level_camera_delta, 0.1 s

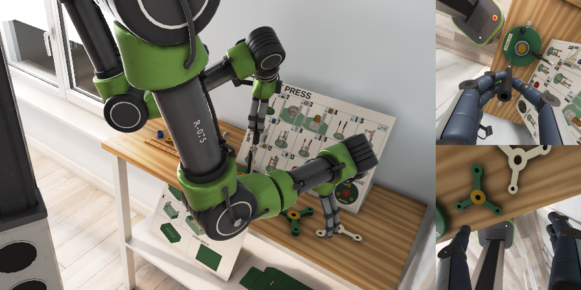R 277 672 734, 0 100 0, 63 0 -78, 126, tips 0 -75 146, 12 74 147, -12 74 147. L 142 513 893, -2 100 -6, 33 6 94, 6, tips 0 12 144, 12 -11 146, -12 -11 146. Base. Camera 770, 4 55 84, 100 -7 0

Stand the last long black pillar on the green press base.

R500500500500500500500i500500500 L500510500500499500494t500486493i500512495m500512495 B500500500
